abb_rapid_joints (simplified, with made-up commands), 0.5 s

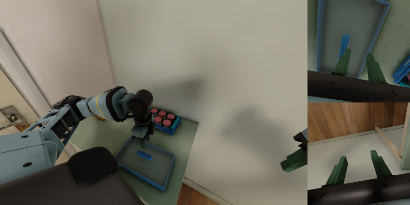R joints 125 33 -76 103 95 -102 57, 496 -128 542, 14 4 -99, -24 97 0, 50. L joints 91 65 -58 132 88 -102 -6, 378 281 409, 1 -3 -100, 94 34 0, 34. Torso joints 406. Base. Head 41 32. Camera 181 59 802, 64 56 -53, 66 -75 0
T_ROB_R: MoveAbsJ [125.3,32.8,-76.3,103.4,94.7,-101.6,57.4], v10, fine, tool0;
T_ROB_R: g_MoveTo 49.8;
T_ROB_L: MoveAbsJ [90.6,64.8,-58.0,132.2,87.6,-101.7,-6.1], v10, fine, tool0;
T_ROB_L: g_MoveTo 33.5;
Set_torso [406.1];
Set_base [0.0,0.0,0.0];
Set_head [41.3,32.1];

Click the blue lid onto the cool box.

T_ROB_R: MoveAbsJ [125.3,32.8,-76.4,103.5,94.6,-101.5,57.4], v10, fine, tool0;
T_ROB_L: MoveAbsJ [91.8,62.3,-59.9,137.7,88.6,-103.4,-1.1], v80, fine, tool0;
